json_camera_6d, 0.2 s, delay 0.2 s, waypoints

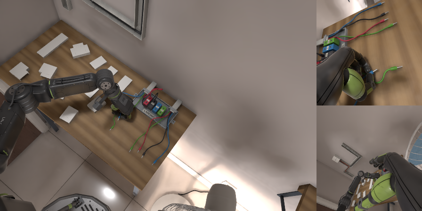R -37 339 570, -68 -69 25, 73 -58 37, 96, tips 15 -12 123, 21 106 124, 4 106 125, -13 107 122, -28 104 102. L -170 48 1098, -31 46 83, -90 -41 -10, 0, tips 18 -39 106, 19 -54 108, 6 -45 63, -10 -42 56, -22 -42 51. Base. Camera 1043, 11 -41 -90
{"right": {"position": [-0.037, 0.339, 0.570], "rotation": [0.112, -0.430, -0.896, 0.726, -0.580, 0.369], "gripper": 0.096, "thumb": [0.015, -0.012, 0.123], "index": [0.021, 0.106, 0.124], "middle": [0.004, 0.106, 0.125], "ring": [-0.013, 0.107, 0.122], "little": [-0.028, 0.104, 0.102]}, "left": {"position": [-0.170, 0.048, 1.098], "rotation": [-0.297, 0.786, -0.542, -0.904, -0.414, -0.105], "gripper": 0.000, "thumb": [0.018, -0.039, 0.106], "index": [0.019, -0.054, 0.108], "middle": [0.006, -0.045, 0.063], "ring": [-0.010, -0.042, 0.056], "little": [-0.022, -0.042, 0.051]}, "base": [0.000, 0.000, 0.000]}

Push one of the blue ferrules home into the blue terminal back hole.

{"right": {"position": [-0.037, 0.340, 0.570], "rotation": [0.111, -0.429, -0.896, 0.727, -0.580, 0.368], "gripper": 0.096, "thumb": [0.015, -0.012, 0.123], "index": [0.021, 0.106, 0.124], "middle": [0.004, 0.106, 0.125], "ring": [-0.013, 0.107, 0.122], "little": [-0.028, 0.104, 0.102]}, "left": {"position": [-0.154, 0.034, 1.085], "rotation": [-0.318, 0.853, -0.414, -0.918, -0.387, -0.093], "gripper": 0.000, "thumb": [0.019, -0.054, 0.096], "index": [0.022, -0.037, 0.097], "middle": [0.006, -0.045, 0.061], "ring": [-0.010, -0.043, 0.055], "little": [-0.022, -0.043, 0.049]}, "base": [0.000, 0.000, 0.000]}
